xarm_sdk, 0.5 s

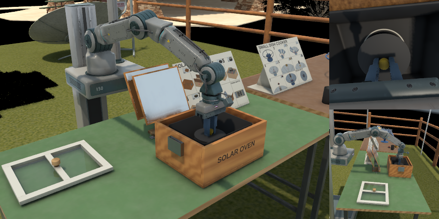R 738 118 112, 0 0 -100, 7 -100 0, 21. Base. Camera 1536 -624 656, -76 52 -39, 57 82 -2
arm.set_servo_cartesian([738.3, 117.8, 112.0, -179.8, -0.1, 3.8])
arm.set_gripper_position(159)
base.move(0.0, 0.0, 0.0)

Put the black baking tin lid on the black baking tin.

arm.set_servo_cartesian([738.6, 118.0, 114.4, -180.3, 0.1, 3.8])
arm.set_gripper_position(259)
